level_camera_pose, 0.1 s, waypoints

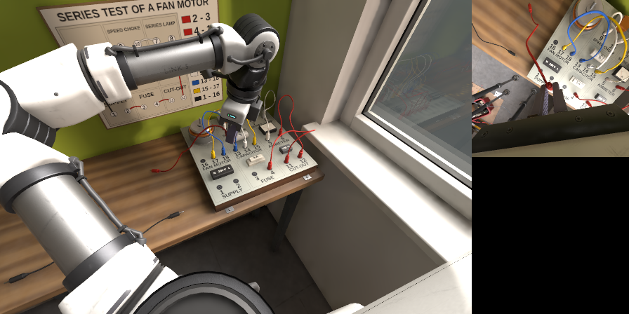R -10 350 391, -18 98 7, 31 -1 95, 11. Base. Camera 567, 0 74 68, 100 0 0
R498587348482598507531499595011 B500500500

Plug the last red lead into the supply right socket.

R505591341467593517547500588000
